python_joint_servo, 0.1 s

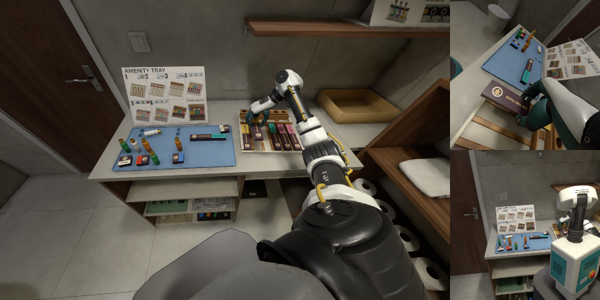R joints 36 54 79 83 -99 -56, 478 -481 115, 0 0 -100, 55 84 0, 37, tips 15 21 125, 22 71 127, 2 75 128, -10 40 66, -21 39 60. Torso joints 332. Base. Head -32 47. Camera 81 -51 579, 55 -35 -76, -52 -85 2
arm.servo_j([0.633, 0.938, 1.383, 1.442, -1.721, -0.971])
arm.gripper.move(0.037)
arm.move_thumb(0.015, 0.021, 0.125)
arm.move_index(0.022, 0.071, 0.127)
arm.move_middle(0.002, 0.075, 0.128)
arm.move_ring(-0.010, 0.040, 0.066)
arm.move_little(-0.021, 0.039, 0.060)
torso.move(0.332)
base.move(0.000, 0.000, 0.000)
head.move(-0.552, 0.815)

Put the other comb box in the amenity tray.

arm.servo_j([0.633, 0.936, 1.390, 1.440, -1.721, -0.965])
arm.gripper.move(0.023)
arm.move_thumb(0.015, 0.024, 0.124)
arm.move_index(0.021, 0.068, 0.126)
arm.move_ring(-0.010, 0.040, 0.065)
base.move(-0.009, -0.029, 0.022)
